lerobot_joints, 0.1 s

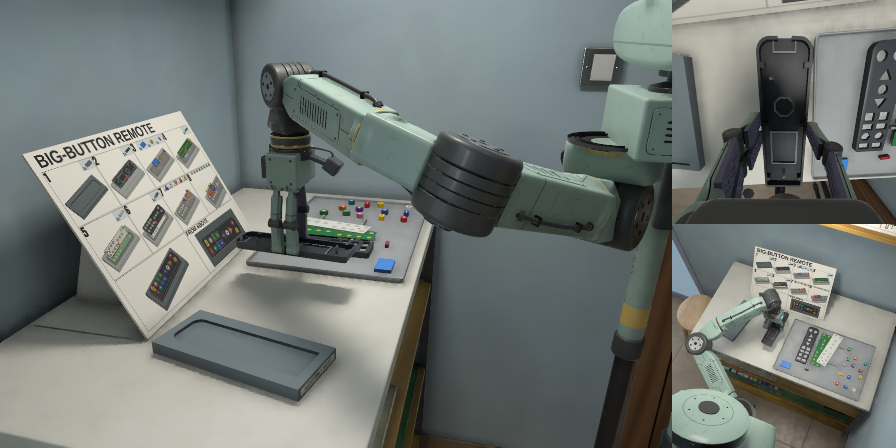R joints -58 105 76 100 -108 -100 -40, 706 47 95, 0 0 -100, -10 -99 0, 57. Torso joints 597. Camera 444 845 419, 22 -92 -34, -97 -23 0
{"j1.pos": -58.3, "j2.pos": 104.9, "j3.pos": 76.3, "j4.pos": 100.5, "j5.pos": -107.7, "j6.pos": -100.3, "j7.pos": -39.9, "grip.pos": 47, "t1.pos": 597.3}

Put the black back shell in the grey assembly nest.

{"j1.pos": -63.3, "j2.pos": 104.0, "j3.pos": 76.2, "j4.pos": 98.5, "j5.pos": -106.2, "j6.pos": -101.6, "j7.pos": -31.3, "grip.pos": 39, "t1.pos": 597.6}
